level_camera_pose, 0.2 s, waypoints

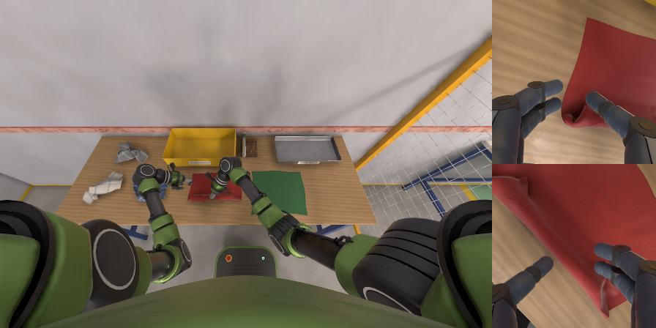R -147 817 335, -19 97 12, 55 1 83, 46, tips 0 -32 145, 12 31 147, -12 31 147. L -324 804 367, 10 98 17, 97 -13 20, 26, tips 0 22 146, 12 -21 147, -12 -21 147. Base. Head 0 58. Camera 882, 0 85 53, 100 0 0
R463704334481597512555501583046t500500500i500500500m500500500 L419701342510598517597487520026t500500500i500500500m500500500 B500500500 E500500

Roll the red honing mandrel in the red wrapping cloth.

R460705332478597513529494595049t500499500i500502500m500502500 L414700343512597520597484517025t500498500i500501499
